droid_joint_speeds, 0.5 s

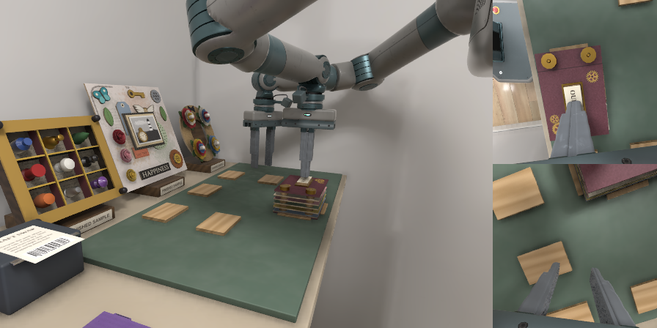R joints 60 43 -74 94 68 -86 67, 616 -281 85, 0 0 -100, 31 95 0, 50. L joints 72 -8 -99 92 72 -85 21, 435 -184 102, 0 0 -100, 99 17 0, 0. Torso joints 875. Base. Camera 173 570 295, 49 -84 -22, -86 -51 3

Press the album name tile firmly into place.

[0.00, 0.00, 0.00, 0.00, 0.00, 0.00, 0.00, 0.61, -0.02, 0.00, -0.02, -0.02, -0.02, 0.02, -0.01, 1.00, 0.000, 0.000, 0.000, 0.000]
